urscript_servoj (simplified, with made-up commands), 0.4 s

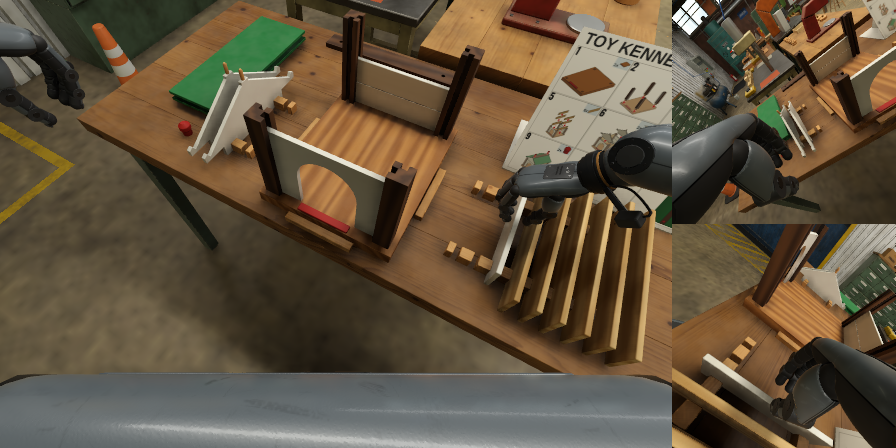R joints 8 100 -30 122 108 -40 -42, 435 -345 90, -5 -9 -99, 50 86 -11, 18, tips 16 30 124, 25 64 124, 6 64 125, -14 64 121. L joints -7 74 28 125 87 -79 3, 477 382 310, 0 0 -100, -91 42 0, 22, tips 17 -27 124, 25 -66 125, 6 -66 124, -14 -66 121. Torso joints 696. Base. Head 0 60. Camera 117 0 614, 50 0 -87, 0 -100 0
right: servoj([0.1400, 1.7379, -0.5292, 2.1239, 1.8926, -0.7015, -0.7287])
right: rq_move(208)
right: set_thumb([0.016, 0.030, 0.124])
right: set_index([0.025, 0.064, 0.124])
right: set_middle([0.006, 0.064, 0.125])
right: set_ring([-0.014, 0.064, 0.121])
left: servoj([-0.1196, 1.2994, 0.4877, 2.1887, 1.5135, -1.3778, 0.0591])
left: rq_move(196)
left: set_thumb([0.017, -0.027, 0.124])
left: set_index([0.025, -0.066, 0.125])
left: set_middle([0.006, -0.066, 0.124])
left: set_ring([-0.014, -0.066, 0.121])
set_torso([0.696])
set_base([0.000, 0.000, 0.0000])
set_head([0.0008, 1.0487])

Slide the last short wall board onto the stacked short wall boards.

right: servoj([0.1312, 1.6670, -0.5698, 2.0857, 1.8200, -0.6912, -0.7362])
left: servoj([-0.1203, 1.2985, 0.4890, 2.1884, 1.5138, -1.3783, 0.0580])
left: set_index([0.026, -0.066, 0.125])
left: set_ring([-0.015, -0.066, 0.121])
set_base([0.000, 0.000, -0.0006])
